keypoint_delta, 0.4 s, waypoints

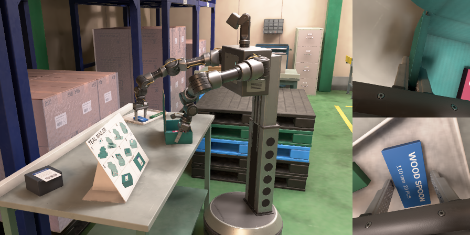R -271 718 2305, -5 100 6, -75 0 -66, 66. L -6 711 1835, -41 91 -3, -8 0 100, 9. Base. Camera 1589, 0 30 95, 100 1 0

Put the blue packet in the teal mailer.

R499499499497500497506501505 L501501501499499492498499501 B500500499
